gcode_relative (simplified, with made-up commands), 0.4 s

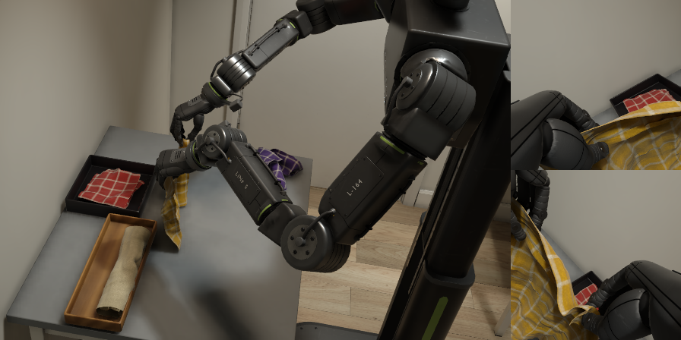R 529 -84 205, 4 18 -98, 94 32 10, 0, tips 15 38 102, 18 49 106, 3 47 105, -11 42 103, -23 44 92. L 529 50 205, 11 -27 -96, -99 -6 -10, 0, tips 14 -39 102, 17 -49 106, 4 -45 104, -10 -41 102, -23 -44 92. Base. Camera 286 1093 1111, 5 -78 -63, -98 -15 11

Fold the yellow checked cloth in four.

T1 G91 G1 X-28.1 Y-0.6 Z-38.4 A0.7 B-2.3 C0.0 S0.0
T2 G91 G1 X-28.0 Y-0.1 Z-38.5 A0.1 B-2.4 C0.0 S0.0
